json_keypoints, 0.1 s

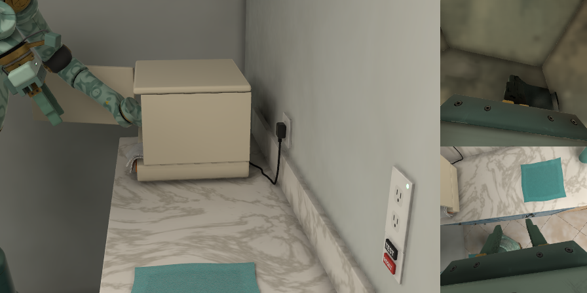R 466 -30 1204, 35 31 -88, 66 -75 0, 50. L 398 590 972, 75 56 -35, 59 -80 -1, 0. Camera 1313 -839 1549, -47 82 -34, 87 50 1
{"right": {"points": [424.0, -67.7, 1309.7, 442.9, -3.7, 1203.9, 489.6, -56.5, 1203.8]}, "left": {"points": [308.1, 522.4, 1013.4, 404.2, 581.6, 971.5, 392.3, 597.7, 971.7]}}

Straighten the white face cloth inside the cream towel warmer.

{"right": {"points": [424.0, -67.7, 1309.7, 442.9, -3.8, 1203.9, 489.6, -56.6, 1203.8]}, "left": {"points": [310.8, 523.5, 1011.4, 405.8, 581.2, 965.2, 394.0, 597.3, 965.4]}}
